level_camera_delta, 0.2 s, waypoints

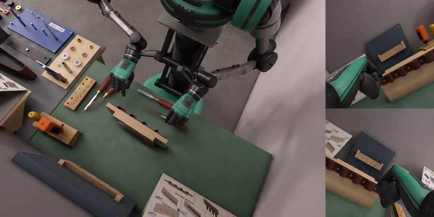R -137 742 323, -16 81 -57, -44 -57 -69, 0, tips 21 44 80, 17 48 125, 6 44 74, -10 40 66, -22 39 60. L 46 739 206, -45 81 -39, 44 58 69, 0, tips 21 -44 80, 17 -48 124, 6 -44 75, -10 -40 66, -22 -39 60. Base. Camera 1732, 3 94 33, 100 -4 0

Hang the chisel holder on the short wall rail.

R500502500500500500500t500500500i500500500m500500501r500500500l501500500 L500502500t500499500i500500500m500501500r500500500l500500501 B500500500
